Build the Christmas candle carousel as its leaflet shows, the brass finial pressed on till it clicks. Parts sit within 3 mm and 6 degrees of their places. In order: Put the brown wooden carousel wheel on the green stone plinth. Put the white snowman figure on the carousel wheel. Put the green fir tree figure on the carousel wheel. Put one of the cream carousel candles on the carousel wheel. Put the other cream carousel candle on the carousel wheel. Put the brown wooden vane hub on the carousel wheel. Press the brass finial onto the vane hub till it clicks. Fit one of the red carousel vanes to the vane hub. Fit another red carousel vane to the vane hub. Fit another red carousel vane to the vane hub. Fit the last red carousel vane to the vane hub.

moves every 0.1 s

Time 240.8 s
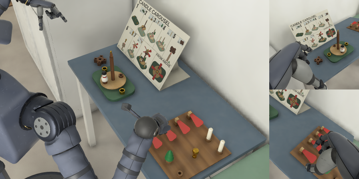C545 R517737430481596520568498573032t515514624i515579625m506544574r490541566l478539560e475743351 L407703560527590466406517470072t515512623i515395624m506456574r490460566l479461560e316706532

R523509466505505507500
R533511468505506507500
R538514473505506507500
R535514483504504505500
R525512494
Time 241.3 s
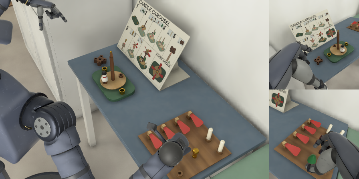C545 R534743415472590532575500566032t515514624i515579625m506544574r490541566l478539560e471745351 L408703560527590467406517470072t515512623i515395624m506456574r490460566l479461560e316706532

R513509501500501500500
R505504502
hold
hold
hold
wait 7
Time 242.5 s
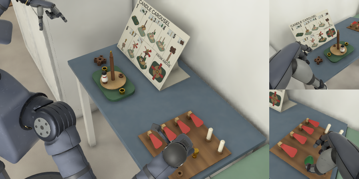C545 R536744415473591532576500565032t515514624i515579625m506544574r490541566l478539560e473745351 L407703560527590467406517470072t515512623i515395624m506456574r490460566l479461560e316706532

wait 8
R500506500t501504500i500496500
R500511500t501505500
R500516500i500496500
R500518500t500504500i500496500
R500517500t500504500i500496500
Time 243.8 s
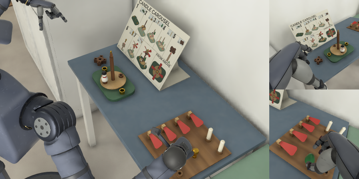C545 R536749415472591532576500566026t515518624i515575625m506544574r490541566l478539560e470747352 L407703560527590467406517470072t515512623i515395624m506456574r490460566l479461560e316706532

R500513500t500504500
R500507500t500504500i500496500
R500503500t500504500
Rt500504500i500497500
Rt500504500i500497500
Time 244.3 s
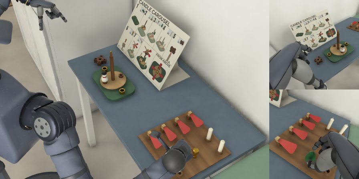C545 R536754415473591532576500565018t515524624i516570625m506544574r490541566l478539560e469748352 L407703560527590467406517470072t515512623i515395624m506456574r490460566l479461560e316706532

Rt499504500i499497500
Rt499504500i499497500
Rt500504500i500496500
Rt500504500i500496500
Rt500504500i500496500
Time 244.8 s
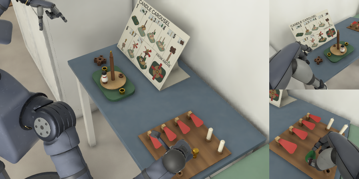C545 R536754415473591532576500565009t515530625i515565625m506544574r490541566l478539560e469748352 L407703560527590467406517470072t515512623i515395624m506456574r490460566l479461560e316706532

Rt500500499i500496500
Rt500504499
Rt501508498i501493498m500500498r500500498l501501498
Rt501513497i502490497m500500497r500500497
R500500500m500500497l501501497
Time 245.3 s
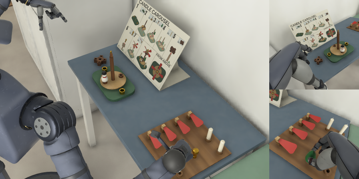C545 R536754415473591532576500565007t515531624i515563625m506544572r490541565l479540558e469748352 L407703560527590467406517470072t515512623i515395624m506456574r490460566l479461560e316706532

R500495500t501512497i502489497m500500497r500500497
R500487500m500500497r500500497l500500498
R499478502m500500497l500500498
R497471507500499500500m500500497r500500497l500500498
R492470519500498500500
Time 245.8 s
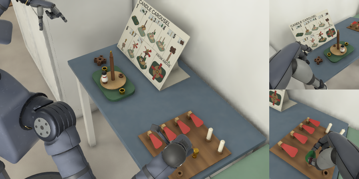C545 R535744417472591532575500566007t515532624i516563625m506544568r490540561l479540555e473745352 L407703560527590467406517470072t515512623i515395624m506456574r490460566l479461560e316706532

R487473532500497500500m500500497r500501497l500501498
R482480542500496500500
R479486547500496500500m500500497r500501497l500501498
R478492549500496500500
R479496549501496500500
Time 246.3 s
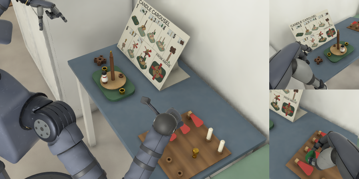C545 R526734439471591529571500571007t515532624i516563625m507544564r490541557l478541552e485740356 L407703560527590467406517470072t515512623i515395624m506456574r490460566l479461560e316706532

R479498550501496501500m500501499r500501499l500501499
R478499550501497500500
R478501550501497500500
R478502551501496500500
R478502551501496500500
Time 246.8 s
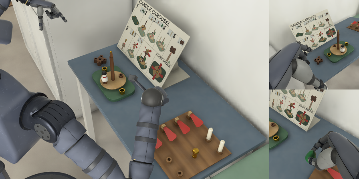C545 R516733463468591527566500575007t515532624i516563625m507545563r490542556l478542551e500733366 L407703560527590467406517470072t515512623i515395624m506456574r490460566l479461560e316706532

R478503550501497500500e522493540
R479503550501497500500e515503548
R479503551501496500500e509508554
R478504552501496500500
R477504552501496500500
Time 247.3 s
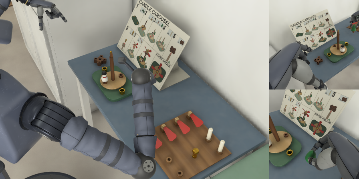C545 R503735493466591525560500580007t515532624i516563625m507545563r490542556l478542551e508734391 L408703560527590467406517470072t515512623i515395624m506456574r490460566l479461560e316706532

R477504551501496500500
R478505551501496500500
R478506551501496500500
R478507550501497500500
R479509547501497500500
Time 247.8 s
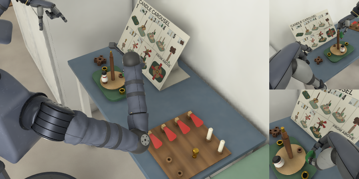C545 R493737517464591523554500584007t515532624i516563625m507545563r490542556l478542551e503737419 L407703560527590467406517470072t515512623i515395624m506456574r490460566l479461560e316706532

R481512542501497500500
R487513529
R493512516
R498508507
R499504502t502511497r500501499
